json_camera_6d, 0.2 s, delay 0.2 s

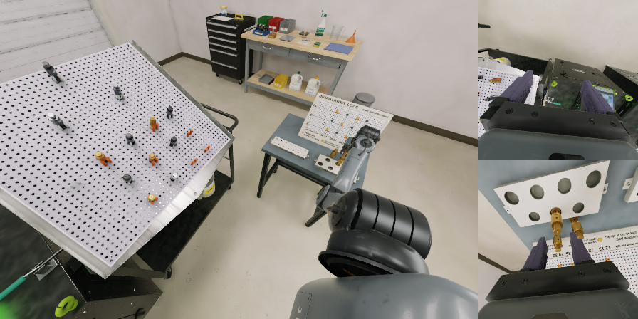R 606 -36 896, 19 35 92, -83 -44 34, 45. L -325 315 101, 0 61 79, -51 68 -53, 94. Base. Head -60 52. Camera 1611, 0 -61 -79
{"right": {"position": [0.606, -0.036, 0.896], "rotation": [-0.527, 0.824, -0.207, -0.829, -0.444, 0.341], "gripper": 0.045}, "left": {"position": [-0.325, 0.315, 0.101], "rotation": [0.862, 0.400, -0.310, -0.506, 0.682, -0.528], "gripper": 0.094}, "base": [0.000, 0.000, 0.000], "head": [-1.040, 0.912]}

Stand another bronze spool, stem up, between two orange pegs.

{"right": {"position": [0.606, -0.014, 0.924], "rotation": [-0.527, 0.824, -0.207, -0.829, -0.444, 0.341], "gripper": 0.045}, "left": {"position": [-0.325, 0.315, 0.101], "rotation": [0.862, 0.400, -0.310, -0.506, 0.682, -0.528], "gripper": 0.094}, "base": [0.000, 0.000, 0.000], "head": [-1.038, 0.912]}
